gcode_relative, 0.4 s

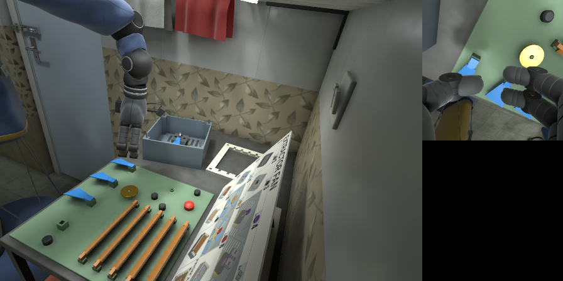R 381 -691 109, -12 2 -99, -56 -82 5, 21, tips 0 -22 158, 15 21 160, -15 21 160. Base. Camera 143 -1279 521, 60 62 -50, 76 -65 11

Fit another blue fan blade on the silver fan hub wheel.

G91 G1 X-81.7 Y-21.8 Z-29.4 A1.4 B0.4 C-24.3 S21.7
